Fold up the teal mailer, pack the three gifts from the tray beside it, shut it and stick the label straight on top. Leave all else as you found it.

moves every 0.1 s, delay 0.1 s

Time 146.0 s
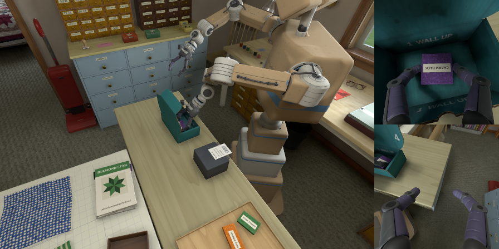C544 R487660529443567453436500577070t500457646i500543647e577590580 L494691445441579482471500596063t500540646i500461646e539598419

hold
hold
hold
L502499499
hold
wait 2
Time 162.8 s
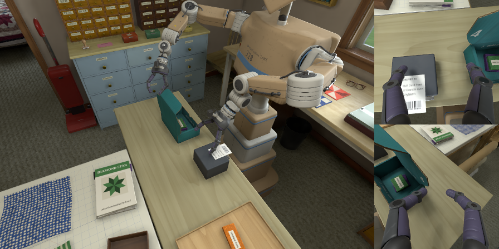C544 R462660477478567429404500529039t500472646i500528647e510590569 L522668392442578478464500593126t500572646i500429647e596588369

L516499448500501500500
L516499448500502500500
L516499449500502500500
L516499449
L516499448500501500500
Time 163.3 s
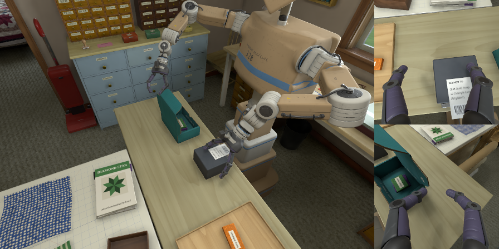C544 R463660477478567429404500529039t500472646i500528647e510590569 L530668364442579479466500594126t500572646i500429647e620592358

L515498450500502500500
L515498450
L516498450499501501500
L516498449499501500500
L516498448500501500500
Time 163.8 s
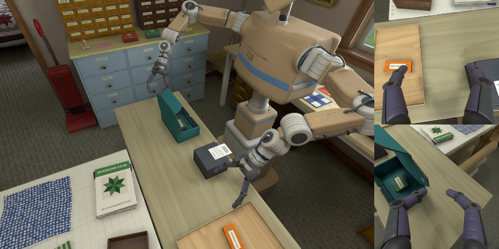C544 R463660477478567429404500529039t500472646i500528647e510590569 L537668337441579481468500595126t500572646i500429647e632595355

L515498449500501500500
L514501451500501500500e489498501
L511509456e479499502
L506517465499501500500e474508502
L501527479e474518503
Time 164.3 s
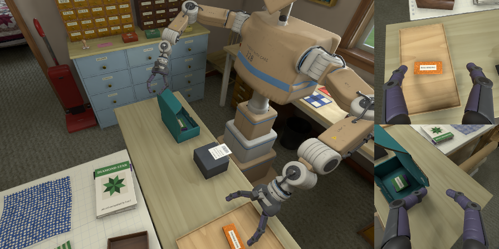C544 R463660477478567429404499529039t500472646i500528647e510590569 L543671311441579483471499596126t500572646i500429647e626597356

L496532492e477523505
L496522500e484517503
hold
L501499502
hold
